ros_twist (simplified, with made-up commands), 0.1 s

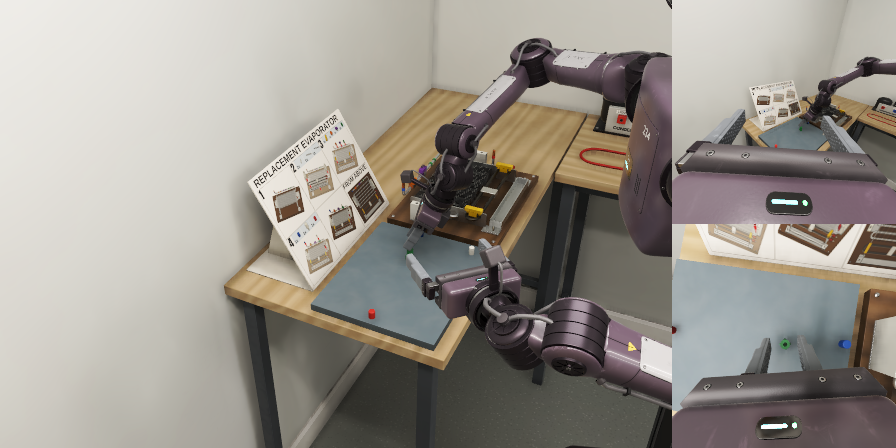R 542 -218 81, 45 -5 -89, -11 -99 0, 38. L 457 275 403, 44 -90 -7, -90 -44 -2, 110. Base. Camera 467 1142 1045, 15 -82 -56, -99 -15 -5

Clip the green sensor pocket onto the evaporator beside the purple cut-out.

right_twist: {linear: {x: 0.000, y: 0.000, z: 0.000}, angular: {x: 0.00, y: 0.00, z: 0.00}}
right_gripper: {position: 0.038}
left_twist: {linear: {x: 0.000, y: 0.000, z: 0.000}, angular: {x: 0.00, y: 0.00, z: 0.00}}
left_gripper: {position: 0.110}
cmd_vel: {linear: {x: 0.000, y: 0.000}, angular: {z: 0.00}}
